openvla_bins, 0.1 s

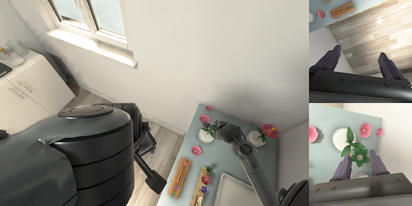R 361 144 799, 16 6 98, 15 -99 3, 47. L -56 151 371, 0 56 83, -85 44 -30, 94. Base. Camera 1755, 0 -56 -83

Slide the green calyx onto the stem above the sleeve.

129 127 129 124 122 136 122 128 128 128 128 128 128 255 128 128 128
